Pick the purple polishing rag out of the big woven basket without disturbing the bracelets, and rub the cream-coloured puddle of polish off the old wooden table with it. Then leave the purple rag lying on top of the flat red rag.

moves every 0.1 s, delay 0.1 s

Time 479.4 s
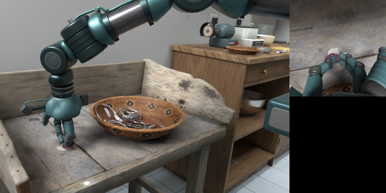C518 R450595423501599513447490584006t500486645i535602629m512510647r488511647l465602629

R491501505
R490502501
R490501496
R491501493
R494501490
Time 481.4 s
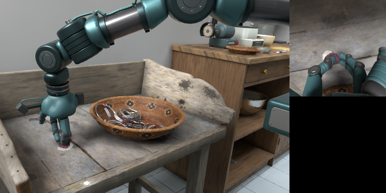C518 R446595425501599513447490584008t500485645i535602629m512510647r488511647l465602629

R499501501t500501500
hold
hold
Rt500501500
hold
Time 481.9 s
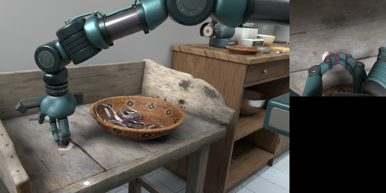C518 R446595425501599513447490584007t500486645i535602629m512510647r488511647l465602629

R499501499
R498501496500501501500t500501500
R499501494t500501500
R501500492
R504500492
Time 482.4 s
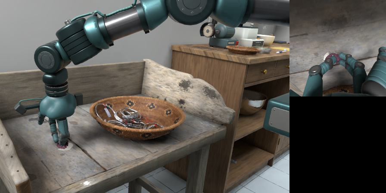C518 R446595423500599513448489585005t500488644i535602629m512510647r488511647l465602629

R506501494
R508501497
R510500500t500498501
R508501503
R504501506t500497501
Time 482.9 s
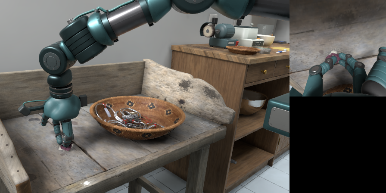C518 R450595422500599513448489585004t500488644i535602629m512510647r488511647l465602629

R500501507
R496501506
R492502502
R490501498t500498500
R490501495
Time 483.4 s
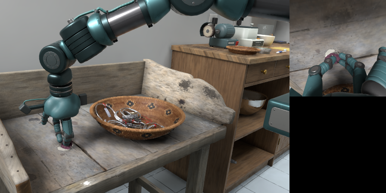C518 R448595424500599512448490585006t500487644i535602629m512510647r488511647l465602629

R491501493
R493501491
R497501491t500499501
R501501492
R505501495
